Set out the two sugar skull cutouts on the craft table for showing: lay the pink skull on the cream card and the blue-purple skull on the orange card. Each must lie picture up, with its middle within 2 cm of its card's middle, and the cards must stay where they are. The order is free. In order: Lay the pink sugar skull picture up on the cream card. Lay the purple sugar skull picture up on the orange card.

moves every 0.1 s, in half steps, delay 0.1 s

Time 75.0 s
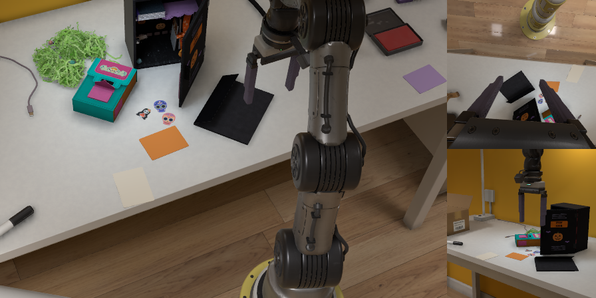C551 R542760497500600500411500455080e547659436

hold
R490504502
R476512505502500501500
R457526508504500502500
R436538512506500502500
R424546515506500502500
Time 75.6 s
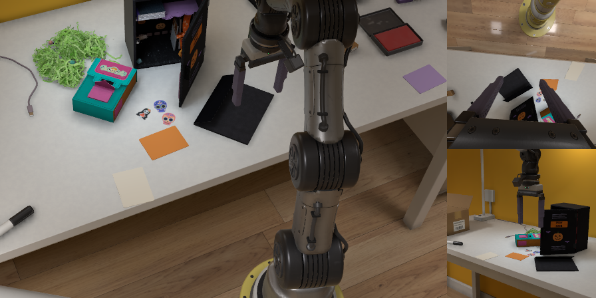C551 R535765499499600502411500455080e545660438

R420548518507500505500
R422552519508500506500
R423554522509498504500
R426554525509498504500
R429558524508500506490
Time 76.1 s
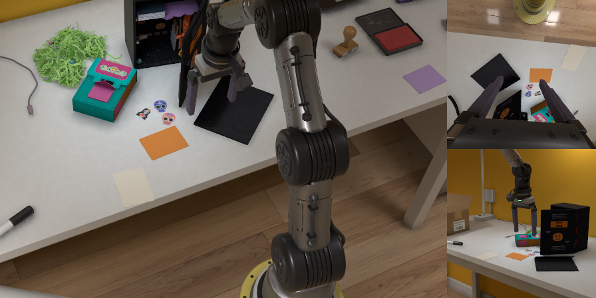C551 R513779504496600509411501454080e534667446

R434560528508500506500
R439560531508500506489
R452552525
R468540519504500502500
R484522513
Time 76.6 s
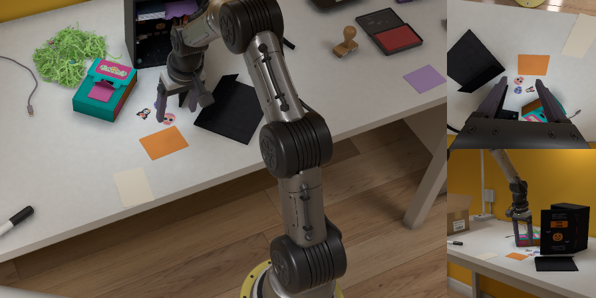C551 R497794511493599514411500455062e523679455

R493508506
R499500502
hold
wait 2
R498504510502496501460
R495508522504494502460
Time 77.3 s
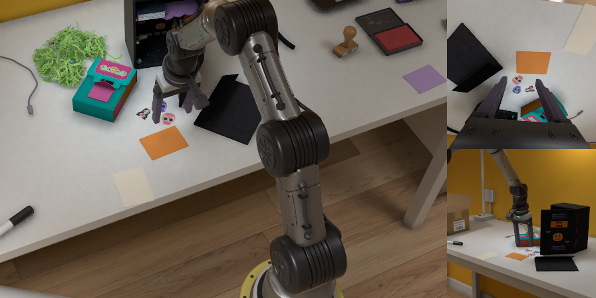C551 R496796512492598515411500455062e522681457

R493512527504490502460
R493514527505488504460
R494518524507486505470
R496524520507486503500
R497526516506488502500
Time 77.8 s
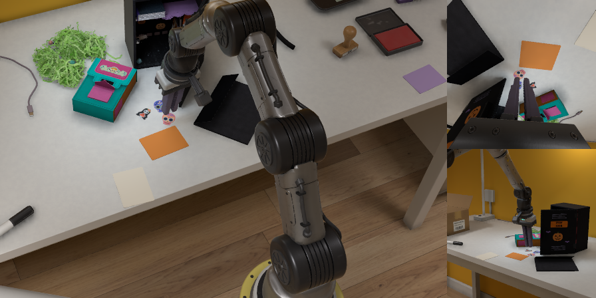C551 R494800519488598519416500446001e522686461

R497528512503490503500
R499528508
R498528504
R499522502502500501500
R500514500
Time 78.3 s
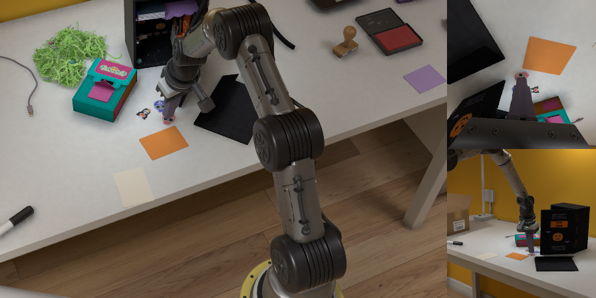C551 R493807522485597520420500440000e521692465

R500508500
R500504500
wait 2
R497504497498504499500
R491506496497506497500
R485506494495510496500
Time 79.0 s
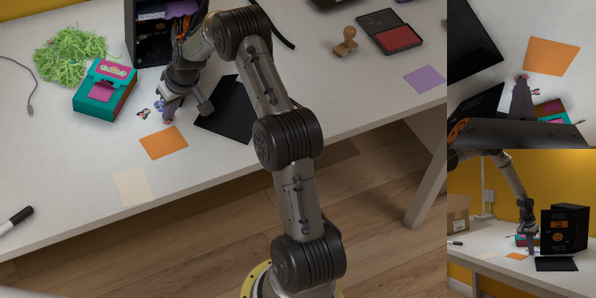C551 R493809522485597521419500441000e521693465

R485506489492516494500
R485506489487522495500
R483508488483528493500
R482508486482536492500
R481508483480540491500
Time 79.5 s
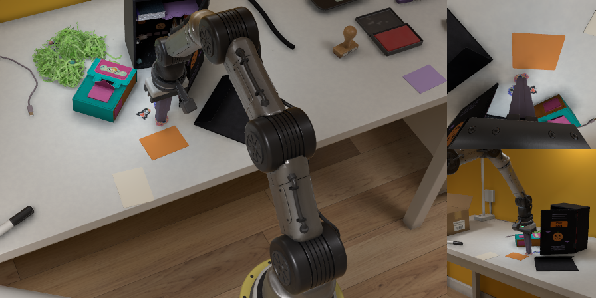C551 R489809520493599514410500456000e516695465

R481508483481542494500
R483508484484544497500
R480506485489544500500
R478506484496542500500
R478506486498536499500
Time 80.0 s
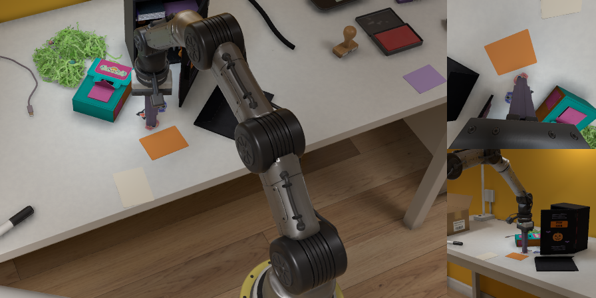C551 R484809517500600501400500494000e511700467

R479506489500530500500
R478506491500526500500
R477506492499520502500
R477506492499518502500
R476506490500518500500
